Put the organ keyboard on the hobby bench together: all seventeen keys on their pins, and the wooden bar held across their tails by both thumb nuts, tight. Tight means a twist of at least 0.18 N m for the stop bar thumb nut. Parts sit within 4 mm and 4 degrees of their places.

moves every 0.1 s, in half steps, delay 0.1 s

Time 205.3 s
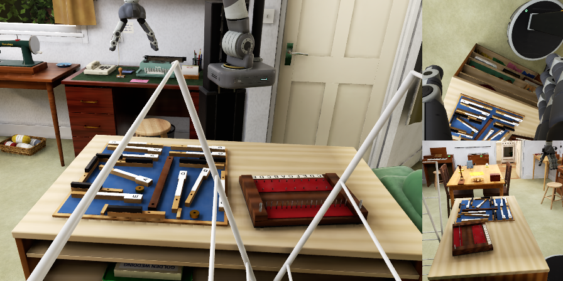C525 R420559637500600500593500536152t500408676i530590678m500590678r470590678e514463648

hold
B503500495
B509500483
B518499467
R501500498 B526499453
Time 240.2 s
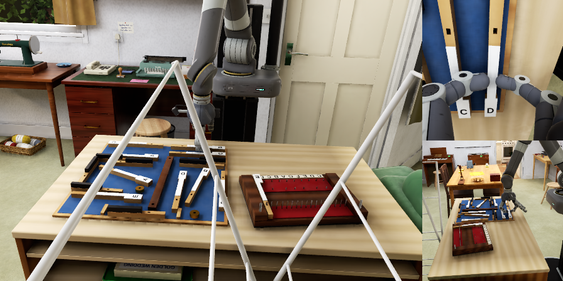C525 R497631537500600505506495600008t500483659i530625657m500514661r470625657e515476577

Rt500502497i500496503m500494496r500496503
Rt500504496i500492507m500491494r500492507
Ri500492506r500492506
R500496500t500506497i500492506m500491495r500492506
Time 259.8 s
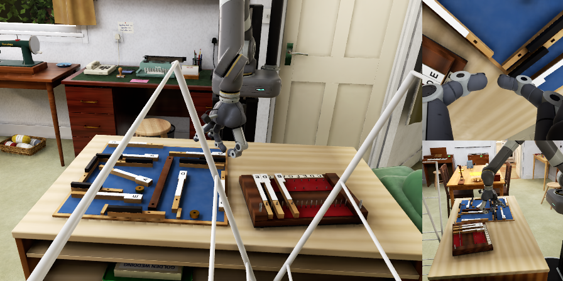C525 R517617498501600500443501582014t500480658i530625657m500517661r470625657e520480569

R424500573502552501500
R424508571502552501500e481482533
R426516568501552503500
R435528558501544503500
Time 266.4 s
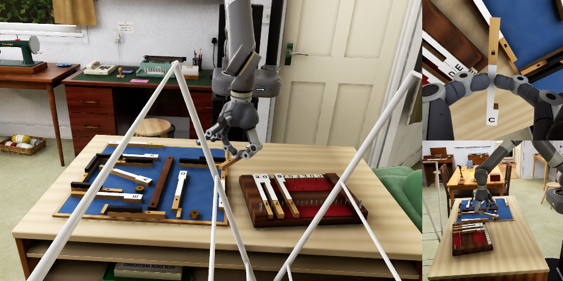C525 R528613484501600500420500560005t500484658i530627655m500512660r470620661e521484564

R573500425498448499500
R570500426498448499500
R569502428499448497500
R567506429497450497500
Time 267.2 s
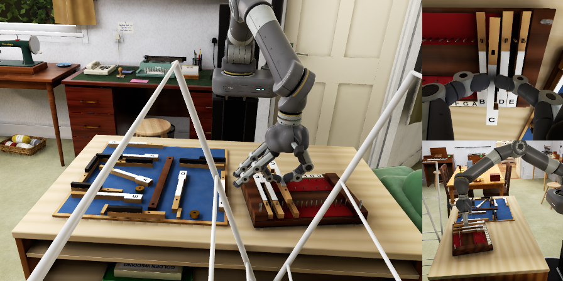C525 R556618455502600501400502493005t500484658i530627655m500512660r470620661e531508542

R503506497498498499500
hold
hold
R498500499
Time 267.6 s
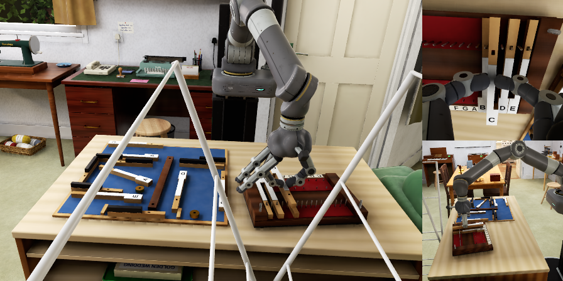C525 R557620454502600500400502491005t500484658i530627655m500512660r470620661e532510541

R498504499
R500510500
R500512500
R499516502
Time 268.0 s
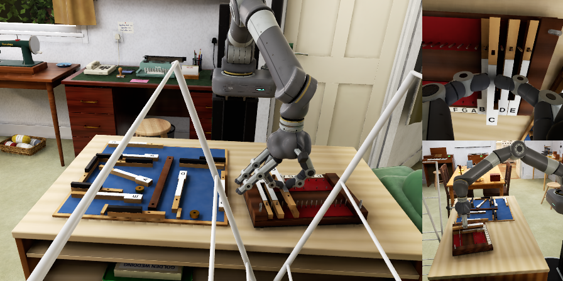C525 R557621453502600500400502491005t500484658i530627655m500512660r470620661e532511541

R499518502
R500518500
R500516500
R500512500
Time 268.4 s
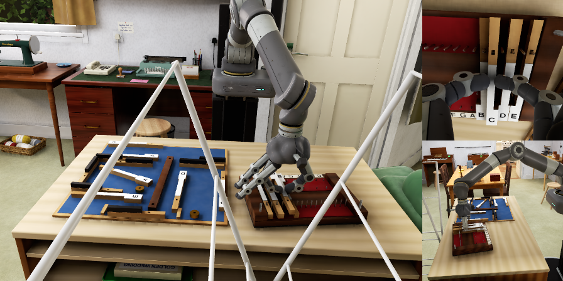C525 R557625453502600500400502491005t500484658i530627655m500512660r470620661e532513540

R500508500
R500504500
hold
hold
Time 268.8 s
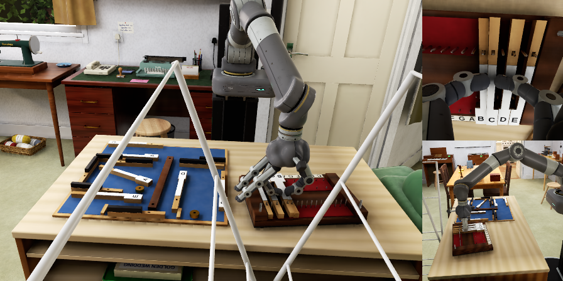C525 R557627453502600500400502491005t500484658i530627655m500512660r470620661e532514539

Rt500504498m500494497r500505496
Rt500501499m500498499r500502499
Rt500499500m500501500r500499501
Rt500498500m500502500
Rt500496500m500504500
Rt500497500i500499501m500505500r500501499
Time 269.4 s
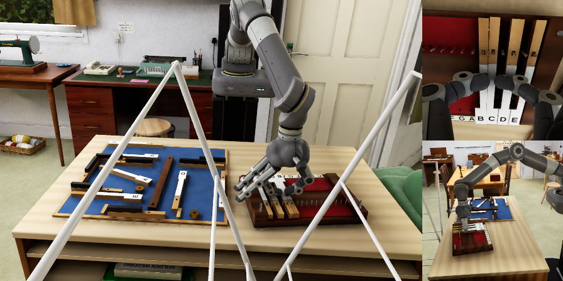C525 R557627453502600500400502491006t500483658i530627655m500513660r470620661e532514539

Rr500503497
Rm500502500r500504496
R500498500i500499501r500505496
R499492502r500503497
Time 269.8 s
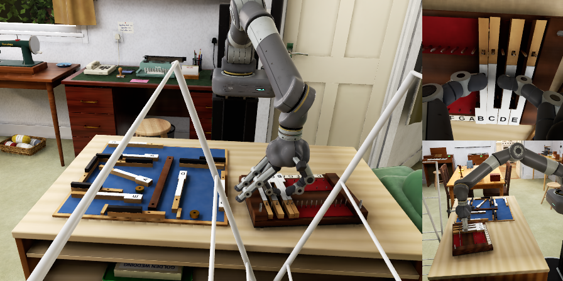C525 R557626453502600500400502491013t500481658i530626656m500517660r470619662e532514539

R493482506500502500500r500503497e488486508
R479466517500508500500r500505496
R462454527500516500500r500505496
R441462544500524500500
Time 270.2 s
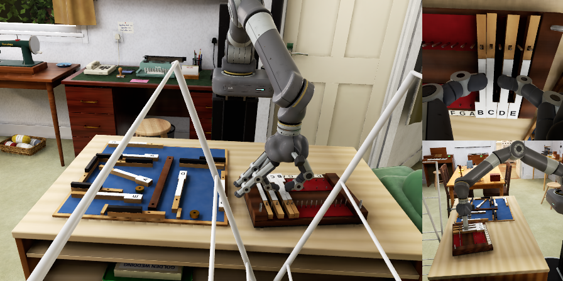C525 R555622455502600500400502493014t500480658i530625657m500517660r470619662e530510541

R427480555503532499500r500504496
R418492562503536499500r500502498
R415498563502536501500
R414498565504536502500
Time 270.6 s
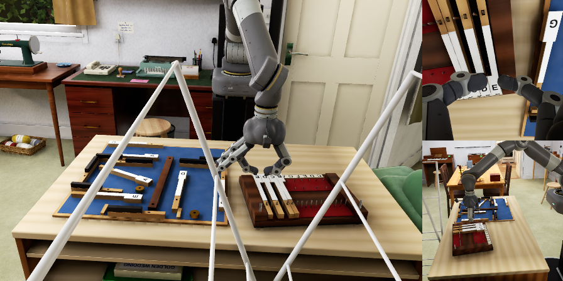C525 R540617466502600499401502516014t500480658i530625657m500517660r470624658e523497550

R415498563504534500500e465468539
R415500563503534499500e465470539
R415500563502536501500e472470538
R417500564504536502500e477474538
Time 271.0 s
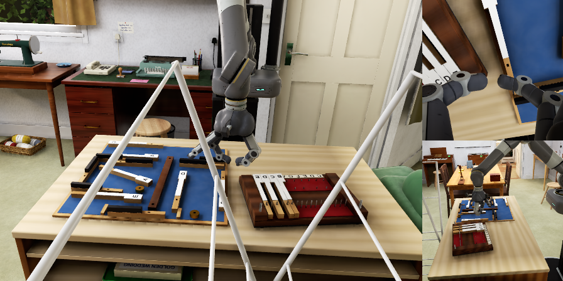C525 R521617481502600500410502543014t500480658i530625657m500517660r470624657e515489560

R417500564504536502500e477478536
R412500564504536502500
R415500563502536501500
R417500564504536502500
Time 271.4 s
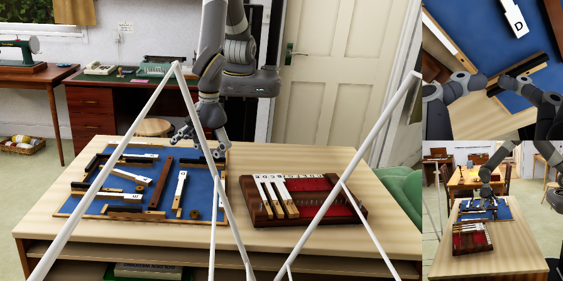C525 R502617495502600501425501566014t500480658i530625657m500517660r470624657e510483569

R417498564504534502500
R415500563504534502500
R414500565503536503500
R414500565503536503500e477492527
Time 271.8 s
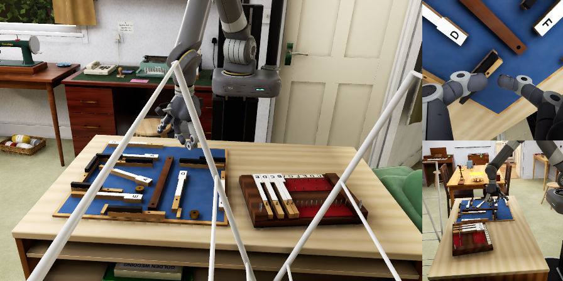C525 R483617509502600502446499584014t500480658i530625657m500517660r470624657e506480575

R415500563501536503500
R415500563502536501500
R417502564504536502500
R418508562503534503500
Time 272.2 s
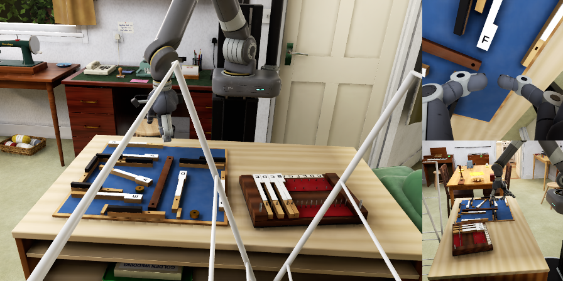C525 R464617524501600503472497596014t500480658i530625657m500517660r470624657e501478581

R420518561503534503500
R431530552501530503500
R445538539501522503500e464520497
R467530525502514501500
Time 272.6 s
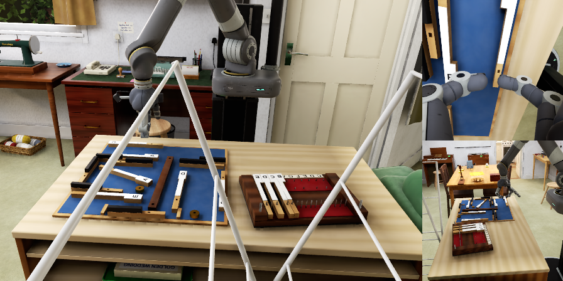C525 R447621537501600504498496600014t500480658i530625657m500517660r470624657e495480582

R484518512
R494508504501502503500
hold
hold
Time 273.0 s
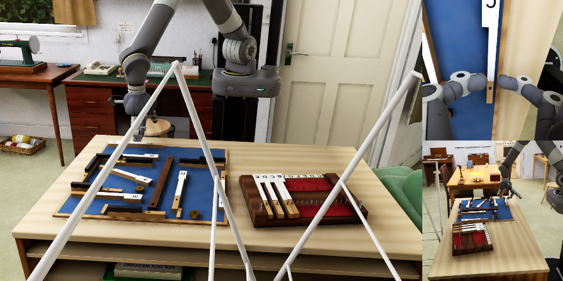C525 R442626541500600505504495600014t500480658i530625657m500517660r470624657e490483582

hold
R502506501
R502516501
R500520500
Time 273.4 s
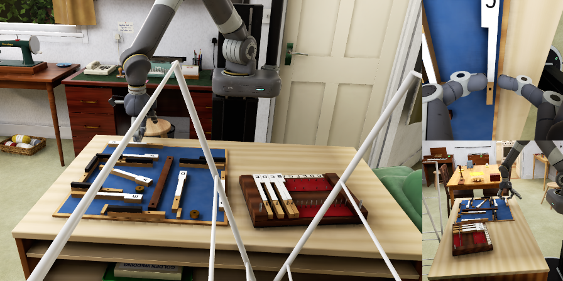C525 R442627541500600506504494600014t500480658i530625657m500517660r470624657e491483581

R500520500
R500516500
R500510500
R500506500
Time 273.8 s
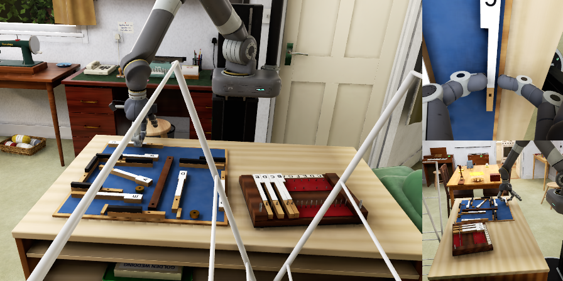C525 R442631541500600506504494600014t500480658i530625657m500517660r470624657e489486579

R500504500
hold
hold
Rt500504500m500496500
Rt500505500m500495500
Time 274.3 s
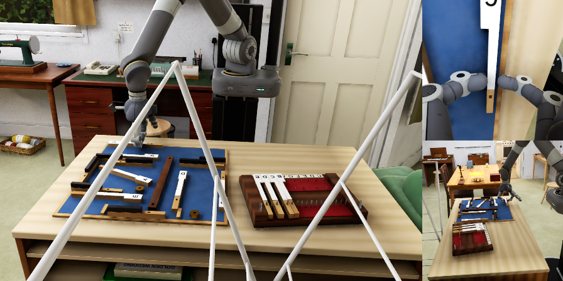C525 R442631541500600506504494600014t500480658i530625657m500517660r470624657e489486579

Rm500495500
Rt500504500m500495500
Rt500504500m500495500
Rt500500499i500499501m500497498r500499501
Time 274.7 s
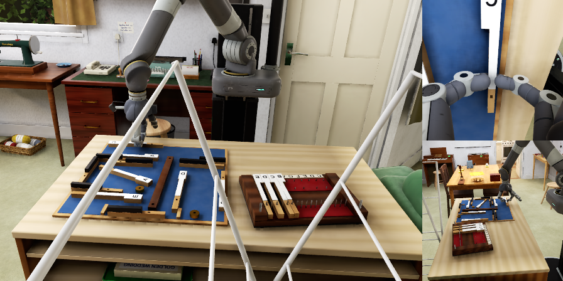C525 R442631541500600505504495600005t500485658i530625657m500513661r470624657e489486579

Rt500502497i500496504m500493495r500494505
Rt500504496i500493506m500491493r500493506
Ri500492507m500491495r500492506
R500496500t500506497i500492506m500491495r500492506
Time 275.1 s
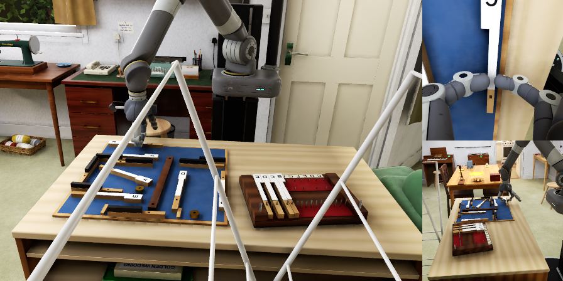C525 R442631541500600506504495600005t500484658i530620661m500512660r470619662e489486579

R500492500i500492506r500492506
R500482500i500492506r500492505
R500474500i500492505r500492505
R500468500r500492505
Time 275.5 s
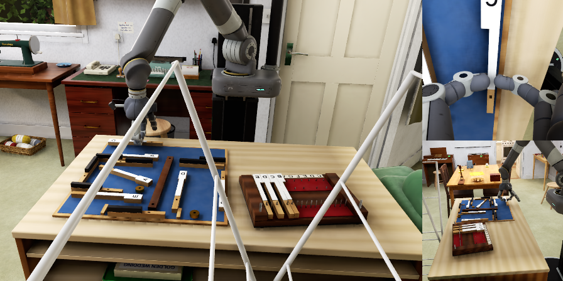C525 R442629541500600505504495600005t500484658i530611668m500512660r470609669e489485580

R502466501r500492505
R502472501i500495503r500492505
R500480500i500494503r500494503
hold
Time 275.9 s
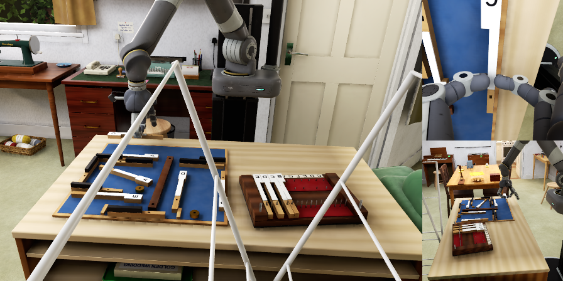C525 R442622541500600505504495600005t500484658i530604672m500512660r470600675e493482582

Ri500496502
R500498500i500496502r500498500
hold
Ri500497501r500498501
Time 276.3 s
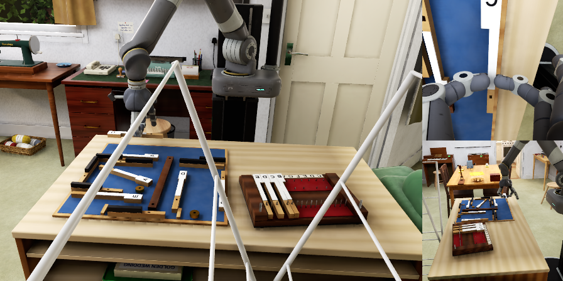C525 R442621541500600506504494600005t500484658i530598675m500512660r470596676e493481583

hold
Ri500506497r500506497
Ri500506497
Ri500506497r500506497
Ri500506497r500506497
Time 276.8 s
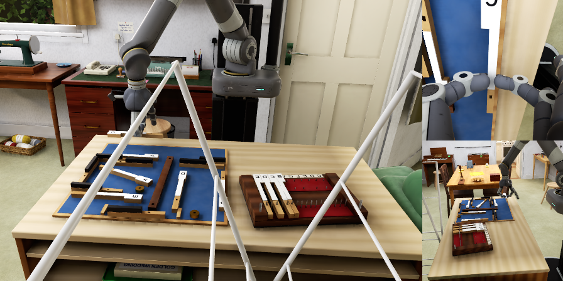C525 R442621541500600506504494600005t500484658i530601674m500512660r470600674e493481583

Ri500506497r500506497
Ri500506496r500506497
Ri500506496r500506496
Ri500506496r500506496
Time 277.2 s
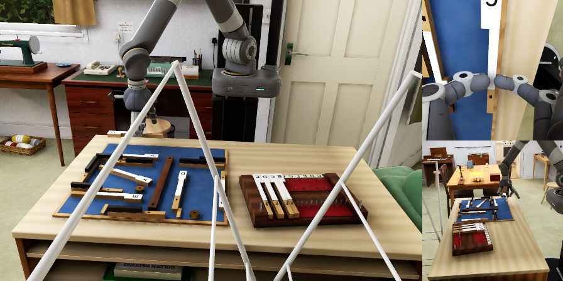C525 R442621541500600506504494600005t500484658i530607670m500512660r470607670e493481583

hold
hold
R503492497498496499500i500514489r500514489
R511482494500490500500i500514489
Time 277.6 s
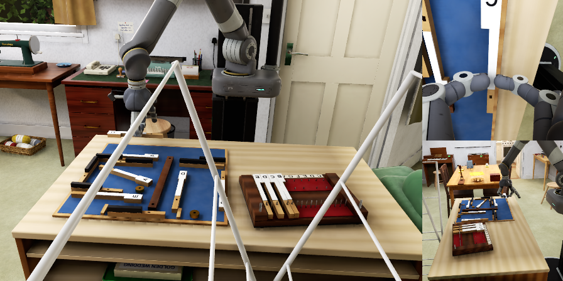C525 R442621541500600505504495600005t500484658i530613666m500512660r470612667e493481583

R526468485500478500500r500511491
R544460476500462500500r500505496
R560470470500448500500e528478517
R571486464502438501500e522484510
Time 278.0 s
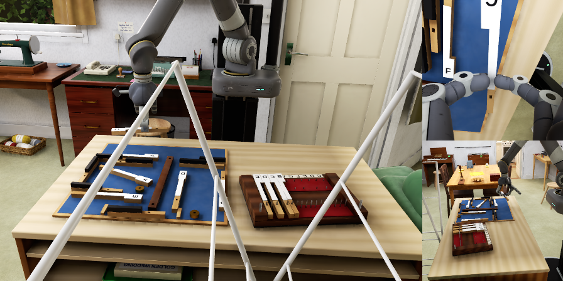C525 R449614537499600505481495598005t500484658i530626656m500512660r470626656e497477585

R574496461502434501500
R577500460500434500500
R578500462500434500500
R576500462500434500500
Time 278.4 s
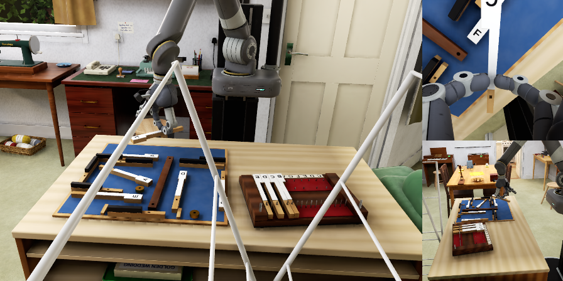C525 R466613528496600504436494576005t500484658i530626656m500512660r470626656e503475586

R577500460500434500500
R577500460500434500500
R577500460500434500500
R577500460500432500500
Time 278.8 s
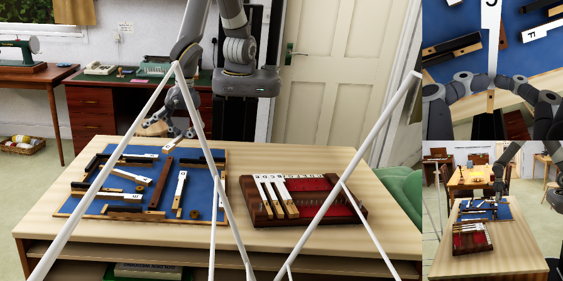C525 R483613519493600502406493534005t500484658i530626656m500512660r470626656e507474584

R574500461502434501500e506506487
R576500462502434501500
R574500461501434498500
R575500459501434498500
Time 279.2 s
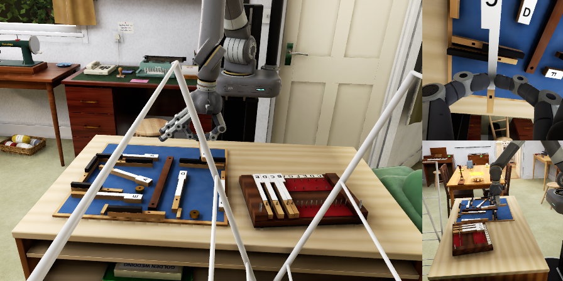C525 R500613510492600499402492482005t500484658i530626656m500512660r470626656e510475581

R577500460502434501500
R576500462502432501500
R576498462500432500500
R574498461500434500500e499518473
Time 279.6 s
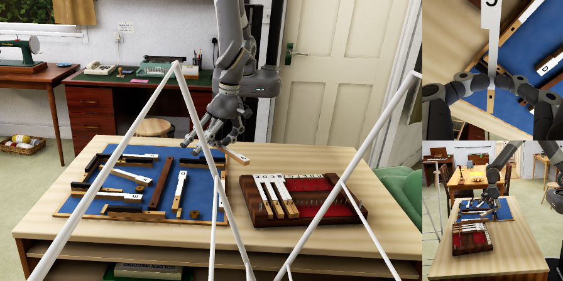C525 R517613501493600497424493435005t500484658i530626656m500512660r470626656e512477576

R575500459503434499500
R575500459503434499500
R576500462502434501500
R576500462502434501500
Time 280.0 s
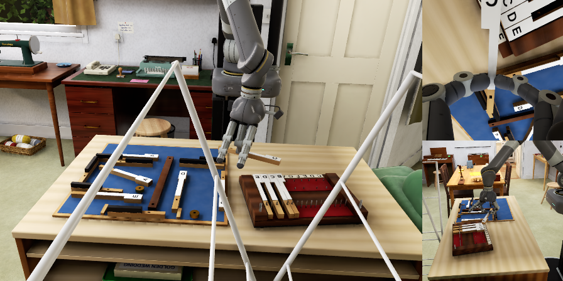C525 R534613492495600496467494406005t500484658i530626656m500512660r470626656e512482569

R577500460500432500500
R575500459500432500500
R574500461503434499500e508538458
R574500461503434499500e511542457
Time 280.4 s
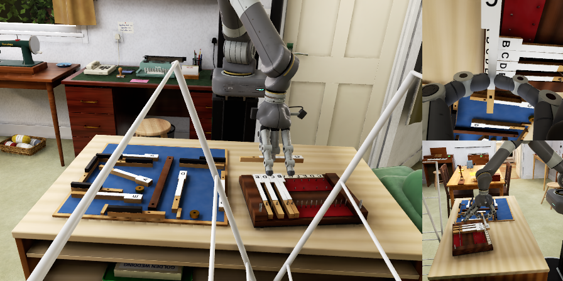C525 R551613483497600495519496402005t500484658i530626656m500512660r470626656e515488561

R573500458502434501500e520542456
R577498460502432501500
R577500460502432501500
R574500461502434501500
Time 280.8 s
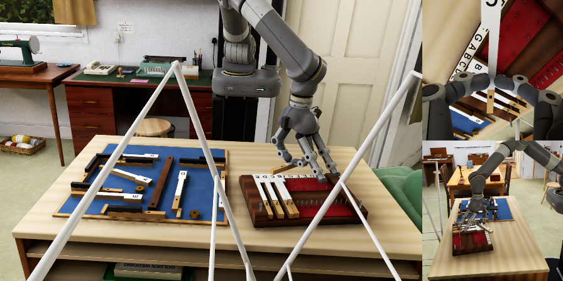C525 R568613474499600497566498424005t500484658i530626656m500512660r470626656e519498551

R575500459503434499500
R577500460503432499500
R575502459502432501500
R572506462502436501500
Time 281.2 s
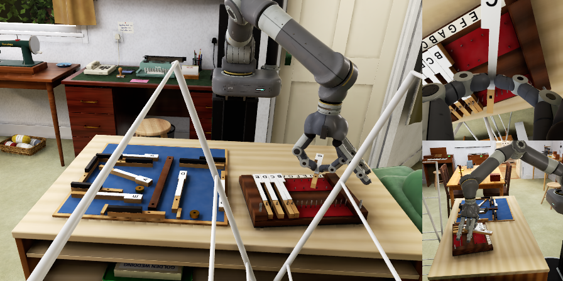C525 R585613465500600499594500467005t500484658i530626656m500512660r470626656e529509542

R562518469502444501500
R549528474500456500500
R531526483500472500500
R515518491500486500500
